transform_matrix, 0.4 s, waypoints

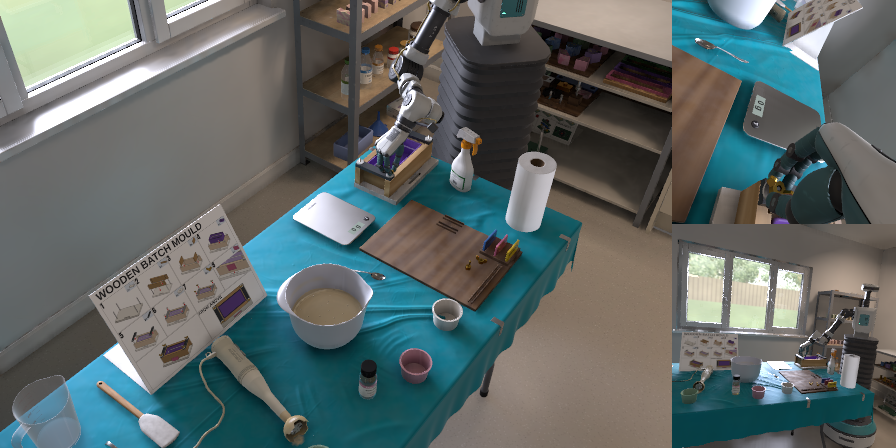R 424 -478 120, 3 -1 -100, 47 -88 2, 8, tips 16 32 125, 24 55 126, 6 56 125, -10 43 56, -22 42 51. Base. Camera 2090 -914 1434, -73 11 -67, 15 99 0
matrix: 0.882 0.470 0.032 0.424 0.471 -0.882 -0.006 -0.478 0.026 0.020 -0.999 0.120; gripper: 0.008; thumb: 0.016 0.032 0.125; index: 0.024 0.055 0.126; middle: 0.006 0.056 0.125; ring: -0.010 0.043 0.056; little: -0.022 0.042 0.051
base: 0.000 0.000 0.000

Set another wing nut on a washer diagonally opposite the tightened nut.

matrix: 0.886 0.463 0.024 0.424 0.463 -0.886 -0.004 -0.478 0.020 0.014 -1.000 0.122; gripper: 0.012; thumb: 0.016 0.029 0.125; index: 0.024 0.058 0.126; middle: 0.006 0.059 0.125; little: -0.021 0.041 0.052
